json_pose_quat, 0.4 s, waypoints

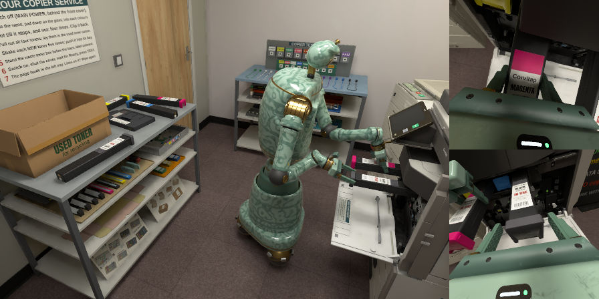R 405 -126 777, 96 0 -29, 0 -100 0, 94. L 567 45 773, 49 0 -87, 0 -100 0, 61. Base. Camera 268 -1472 1629, -35 79 -50, 92 40 0
{"right": {"position": [0.405, -0.126, 0.777], "rotation": [0.000, 0.804, -0.001, 0.595], "gripper": 0.094}, "left": {"position": [0.567, 0.045, 0.773], "rotation": [0.001, 0.967, -0.001, 0.256], "gripper": 0.061}, "base": [0.000, 0.000, 0.000]}

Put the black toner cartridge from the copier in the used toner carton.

{"right": {"position": [0.430, -0.125, 0.786], "rotation": [0.001, 0.880, 0.000, 0.475]}, "left": {"position": [0.567, 0.044, 0.776], "rotation": [0.002, 0.970, -0.001, 0.243], "gripper": 0.052}}
